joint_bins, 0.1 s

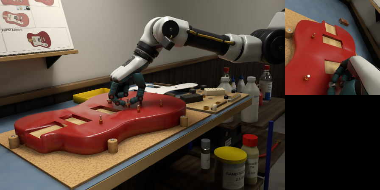R joints 34 1 72 4 -69 -6, 626 -227 54, 0 0 -100, 100 10 0, 4, tips 18 33 106, 18 60 108, 7 45 69, -10 41 63, -22 41 56. Torso joints 442. Base. Camera 736 479 258, -21 -95 -24, -97 22 -4

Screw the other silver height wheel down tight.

128 128 128 128 128 128 23 128 127 128 128 130 128 128 128 128 128 128 128 128 128 128 128 128 128 128
